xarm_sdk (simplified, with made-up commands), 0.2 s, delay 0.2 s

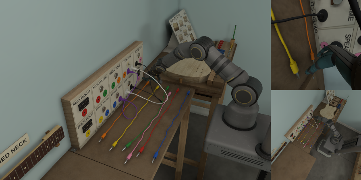R 595 -262 34, -5 -58 -81, 99 8 -12, 31, tips 14 9 107, 13 67 92, 5 36 62. Base. Camera 114 960 797, 37 -76 -53, -90 -43 -2
arm.set_servo_cartesian([595.5, -261.6, 34.4, -171.5, 34.8, 99.5])
arm.set_gripper_position(322)
arm.move_thumb(13.7, 8.6, 106.9)
arm.move_index(13.1, 67.2, 91.8)
arm.move_middle(5.2, 36.4, 62.4)
base.move(0.0, 0.0, 0.0)

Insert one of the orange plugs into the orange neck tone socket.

arm.set_servo_cartesian([603.4, -266.7, 43.5, -174.4, 34.8, 99.7])
arm.set_gripper_position(275)
arm.move_thumb(12.6, 10.5, 93.3)
arm.move_index(13.1, 63.8, 91.4)
arm.move_middle(5.2, 36.1, 62.0)
